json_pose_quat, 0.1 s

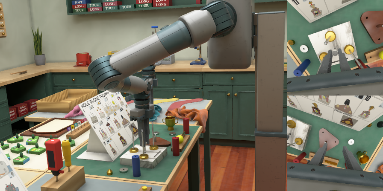R 463 -119 168, 0 0 -100, 18 -98 0, 56. L 413 126 83, 0 0 -100, -25 -97 0, 22. Base. Camera -126 1547 642, 34 -91 -22, -94 -34 -6
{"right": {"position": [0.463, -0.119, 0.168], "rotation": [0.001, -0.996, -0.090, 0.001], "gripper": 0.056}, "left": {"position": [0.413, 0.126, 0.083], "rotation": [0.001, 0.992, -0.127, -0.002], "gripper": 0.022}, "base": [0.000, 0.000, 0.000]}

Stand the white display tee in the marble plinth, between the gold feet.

{"left": {"position": [0.412, 0.126, 0.080], "gripper": 0.001}}
